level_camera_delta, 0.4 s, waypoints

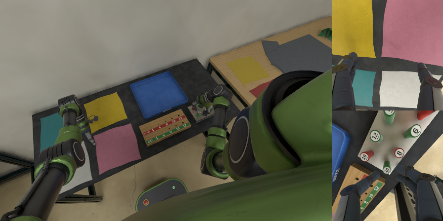R 216 841 486, 0 100 0, 90 0 -43, 35, tips 0 -27 146, 12 26 146, -12 26 146. L -444 860 347, 0 100 0, 43 0 -90, 126, tips 0 75 145, 12 -74 147, -12 -74 147. Base. Camera 945, 0 86 50, 100 0 0

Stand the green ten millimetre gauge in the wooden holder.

R498529503500500500501t500500500i500500500m500500500 L500500500 B500500500
